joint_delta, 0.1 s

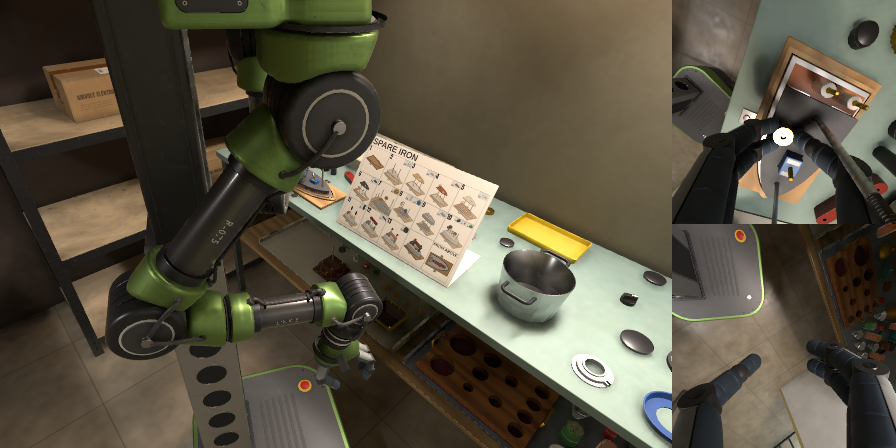R joints -3 -48 130 0 -104 1, 161 -217 2, 31 1 -95, 95 4 31, 49, tips 0 -34 146, 12 32 147, -12 32 147. L joints 68 -9 115 16 -70 156, 248 562 57, 0 -1 -100, 71 70 -1, 12, tips 0 17 145, 12 -14 146, -12 -12 146. Torso joints 677. Base. Camera -56 -688 775, 27 76 -59, 95 -30 4

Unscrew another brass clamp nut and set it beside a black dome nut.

R500500500500500500501t500500500i500500500m500500500 L499498502498506502501t500501500i500498500m500498500 B500500500
